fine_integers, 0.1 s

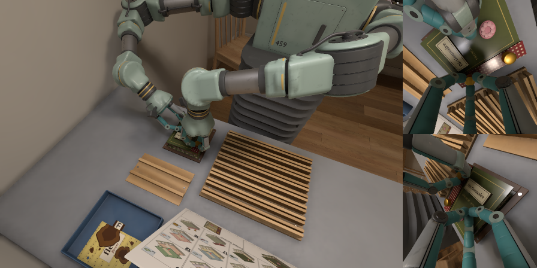R 418 -243 48, -5 74 -67, 5 -66 -75, 0, tips 0 -10 146, 7 1 145, -6 1 145. L 459 -161 52, 0 0 -100, -100 1 0, 13, tips 0 14 145, 11 -10 145, -14 -7 145. Base. Camera 770 4 588, -53 -26 -81, -47 88 2
41819,-24282,4769,-22990,-820,301,0,0,-994,14635,668,128,14481,-635,131,14468,45943,-16105,5212,22077,-22345,48,1344,0,1377,14530,1068,-985,14543,-1411,-724,14548,0,0,0

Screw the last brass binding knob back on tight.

41783,-24290,4507,-23019,-817,330,0,0,-685,14475,377,202,14441,-427,396,14400,46058,-16015,5071,21227,-23148,19,3108,-100,-1721,12332,-2112,1640,11345,2507,956,11347,8,1,1
